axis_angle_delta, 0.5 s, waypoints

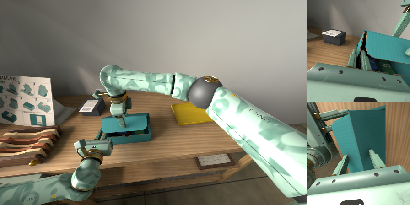R 509 67 159, 4 1 -100, 100 -7 4, 62. L 506 170 104, 99 -7 -9, -8 -100 -2, 13. Base. Head -10 39. Camera 169 -14 518, 77 -13 -63, -17 -99 0

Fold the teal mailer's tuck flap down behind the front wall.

right position: -0.4 0.0 2.1; rotation: 0.08 1.00 -0.04 6.3; gripper: 6.2
left position: -3.8 3.1 0.5; rotation: 0.29 0.39 -0.88 1.8
base: 0.0 0.0 0.0
